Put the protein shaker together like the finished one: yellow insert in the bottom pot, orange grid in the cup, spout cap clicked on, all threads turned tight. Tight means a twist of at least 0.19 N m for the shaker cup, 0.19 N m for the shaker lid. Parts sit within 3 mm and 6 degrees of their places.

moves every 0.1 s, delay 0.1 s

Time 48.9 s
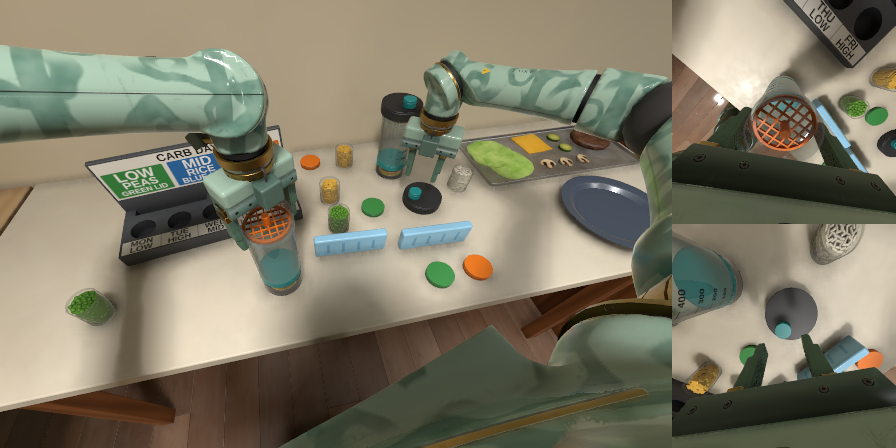C551 R551608377501600500591499459048e599540325 L473587324499600501576500565087e419515278 E474551

L500510500500555500500
L500510500499554500500
L500510500500554500500
L500510500500555500500
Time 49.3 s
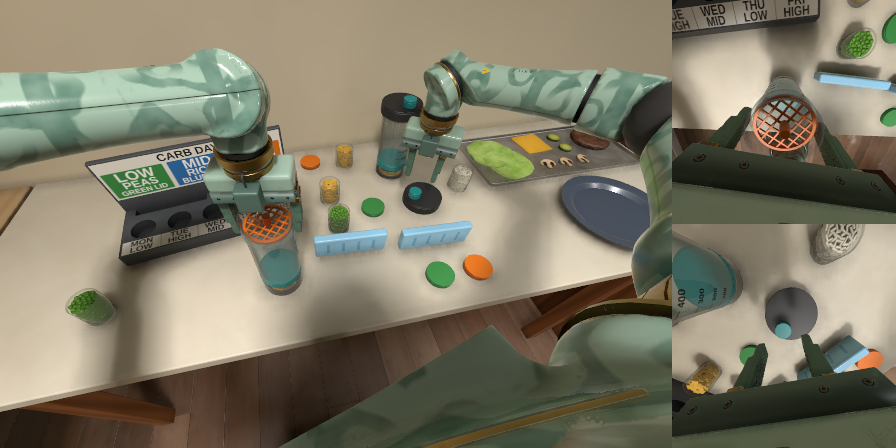C551 R551608377501600500591499459048e599540325 L473587324500600501600500493087e416523279 E474551

L500510500500555500500
L500510500500555500500
L500510500500555500500
L500510500500554500500
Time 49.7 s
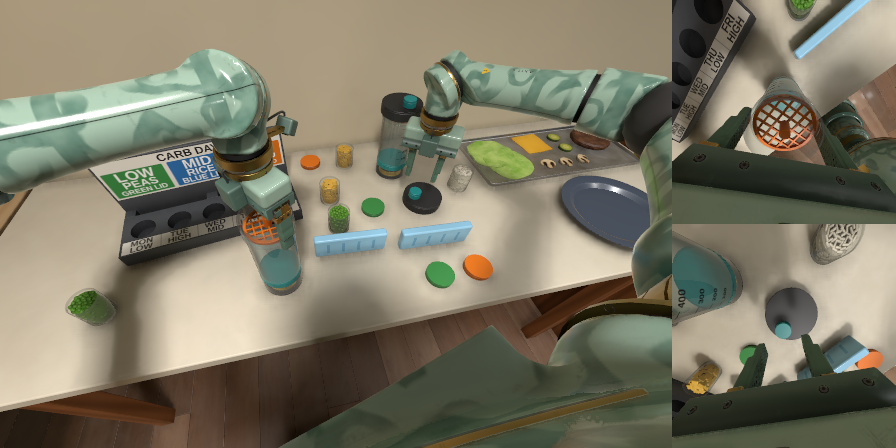C551 R551608377501600500591499459048e599540325 L473587324500600501565500424087e415530279 E474551

L500510500500554500500
L500510500500555500500
L500510500501555500500
L500510500501554500500
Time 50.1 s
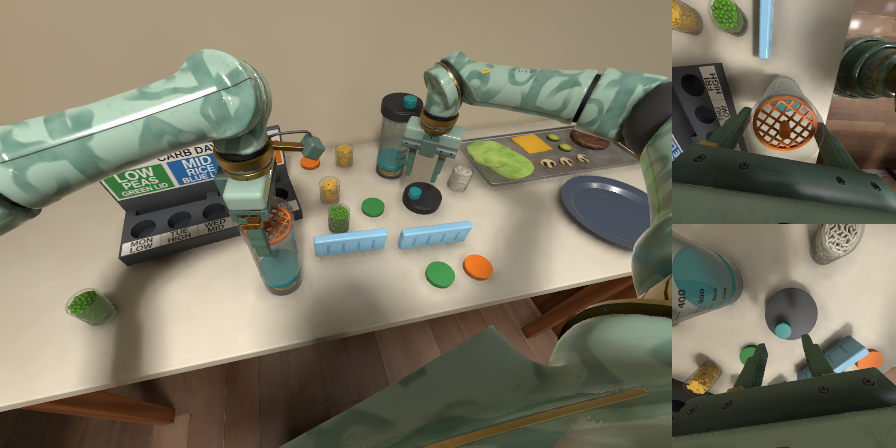C551 R551607377501600500591499459048e599540325 L473587324500600500493500400087e415537280 E474551

L501511501501554500500
L501510501501555500500
L501510500501555500500
L500510500501555499500
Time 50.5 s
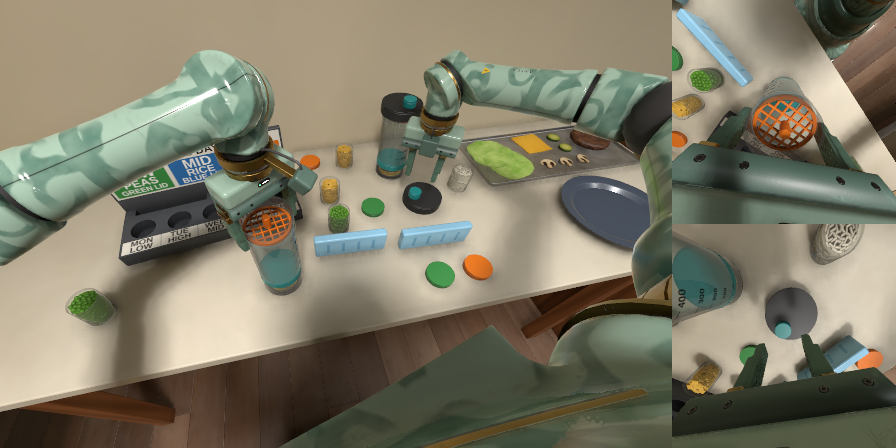C551 R551607377501600500591499459048e599540325 L473587324499600500425500433087e416544280 E474551

L500510500500555499500
L501510500500554499500
L501510500500554499500
L500510500500554499500
